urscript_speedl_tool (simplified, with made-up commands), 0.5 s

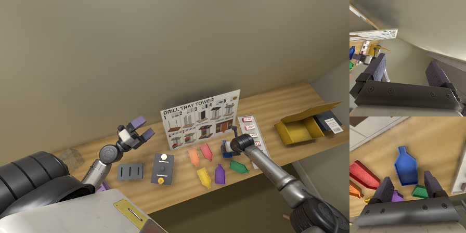R 324 814 133, 0 100 0, 100 0 8, 72. L -120 549 184, 76 -4 65, -21 -96 18, 94. Base. Camera 867, 0 92 39, 100 0 0

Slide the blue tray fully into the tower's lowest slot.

right: speedl(in_tool([0.000, -0.001, 0.038, 0.00, 0.00, 0.02]), a=5)
right: rq_move(59)
left: speedl(in_tool([0.000, 0.000, 0.000, 0.00, 0.00, 0.00]), a=5)
left: rq_move(0)
set_base([0.000, 0.000, 0.000])
